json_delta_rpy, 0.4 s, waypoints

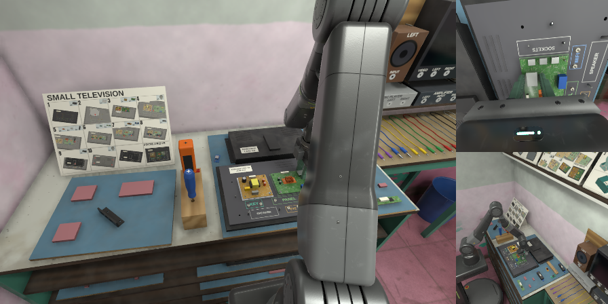R 497 -200 51, 0 1 -100, -100 2 0, 31. Base. Camera -10 163 637, 74 -14 -66, -18 -98 0

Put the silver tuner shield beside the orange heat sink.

{"arm": {"position": {"x": -0.4, "y": -0.2, "z": 1.9}, "rotation": {"roll": -0.2, "pitch": 0.0, "yaw": 0.0}, "grip": 0.33}, "base": {"forward": -0.2, "left": 0.0, "turn_left": 0.0}}
